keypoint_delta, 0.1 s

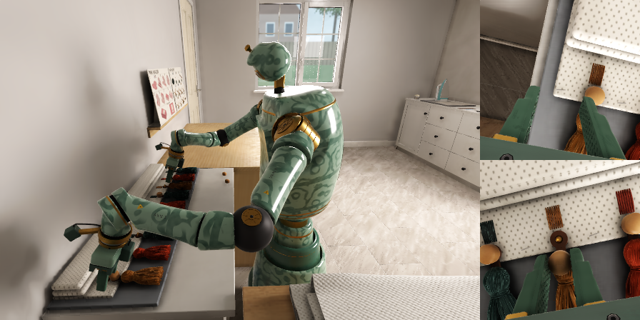R -341 504 1023, -34 94 -1, -4 0 100, 23. L -336 489 446, -33 94 -1, -4 0 100, 43. Base. Camera 1350, 0 37 93, 100 1 0

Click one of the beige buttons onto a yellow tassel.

R494502500498499522500499477 L503501507501499502499499502
